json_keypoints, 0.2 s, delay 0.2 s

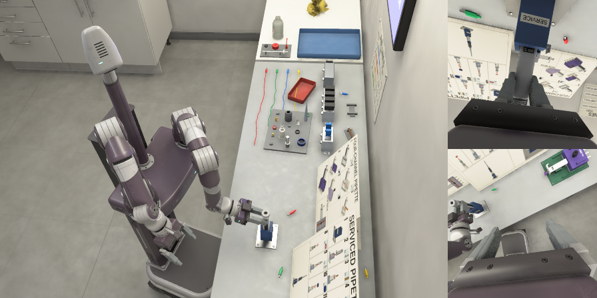R 307 -303 364, 43 4 -90, -2 -100 -5, 94. L 473 26 154, 89 24 -40, -26 96 -1, 31. Base. Camera 842 -804 1707, -34 55 -76, 90 42 -10
{"right": {"points": [255.6, -307.3, 472.4, 308.4, -245.8, 367.1, 306.5, -359.6, 361.4]}, "left": {"points": [366.9, -3.1, 202.2, 466.4, 50.2, 154.1, 479.9, 0.8, 154.4]}, "base": [0.0, 0.0, 0.000]}

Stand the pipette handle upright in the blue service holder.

{"right": {"points": [255.9, -307.2, 472.2, 308.8, -245.7, 367.0, 306.8, -359.6, 361.3]}, "left": {"points": [367.1, -2.9, 192.1, 470.8, 35.4, 144.4, 476.1, 16.1, 144.5]}, "base": [0.2, 0.0, 0.000]}
